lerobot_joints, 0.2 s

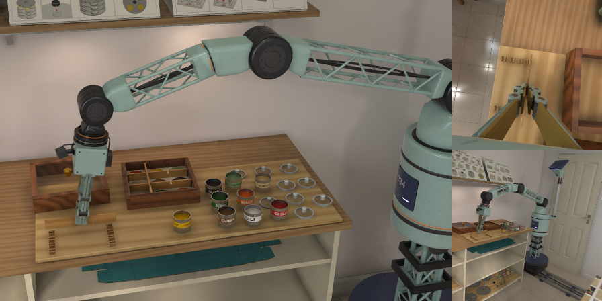R joints -3 72 37 -1 61 3, 1180 47 62, 18 0 -98, -1 -100 0, 4. Torso joints 158. Camera 1190 1565 1066, -24 -85 -47, -97 26 2
{"j1.pos": -2.5, "j2.pos": 71.5, "j3.pos": 36.8, "j4.pos": -0.6, "j5.pos": 61.4, "j6.pos": 3.1, "grip.pos": 2, "t1.pos": 158.1}

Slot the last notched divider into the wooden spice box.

{"j1.pos": -1.9, "j2.pos": 66.0, "j3.pos": 45.0, "j4.pos": -1.5, "j5.pos": 59.0, "j6.pos": 7.7, "grip.pos": 0, "t1.pos": 158.3}
